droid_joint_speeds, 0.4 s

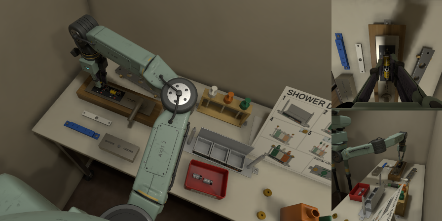R joints -7 108 -90 82 -72 92 -11, 597 437 106, 0 0 -100, 98 18 0, 16. Torso joints 618. Base. Camera 253 -38 797, 47 23 -85, 54 -84 7

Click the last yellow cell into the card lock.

[0.00, -0.01, -0.01, 0.01, -0.01, -0.01, 0.01, 1.00, 0.000, 0.000, 0.000, 0.000]
